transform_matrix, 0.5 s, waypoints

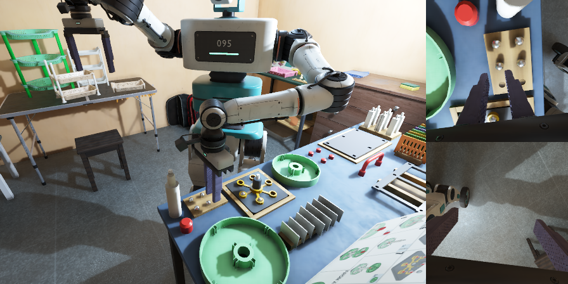R 183 -487 341, 0 0 -100, 0 -100 0, 128. L 449 26 52, -1 0 -100, -73 -69 0, 28. Base. Camera 927 127 517, -85 -18 -50, -21 98 0
right matrix: 1.000 0.001 0.000 0.183 0.001 -1.000 -0.002 -0.487 0.000 0.002 -1.000 0.341; gripper: 0.128
left matrix: 0.688 -0.726 -0.006 0.449 -0.726 -0.688 0.003 0.026 -0.006 0.002 -1.000 0.052; gripper: 0.028
base: 0.000 0.000 0.000

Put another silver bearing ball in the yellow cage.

right matrix: 1.000 0.001 0.000 0.183 0.001 -1.000 -0.001 -0.487 0.000 0.001 -1.000 0.341
left matrix: 0.688 -0.726 0.001 0.454 -0.726 -0.688 -0.003 0.013 0.003 0.001 -1.000 0.052
